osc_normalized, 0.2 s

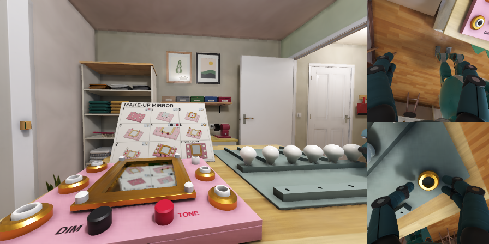R 291 -672 40, 0 0 -100, -76 -65 0, 54, tips 0 -36 145, 12 35 147, -12 35 147. L 320 301 218, 0 0 -100, 0 -100 0, 126, tips 0 75 145, 12 -74 147, -12 -74 147. Base. Head -20 2. Camera 185 -31 175, 94 -34 -3, -34 -94 0

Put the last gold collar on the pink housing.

[-0.001, 0.000, -0.056, 0.000, 0.000, 0.000, 0.16, 0.000, 0.010, 0.000, 0.000, -0.010, 0.000, 0.000, -0.016, 0.000, 0.000, 0.000, 0.000, 0.000, 0.000, 0.000, -1.00, 0.000, 0.000, 0.000, 0.000, 0.000, 0.000, 0.000, 0.000, 0.000, 0.000, 0.000, 0.000, 0.000, 0.000]
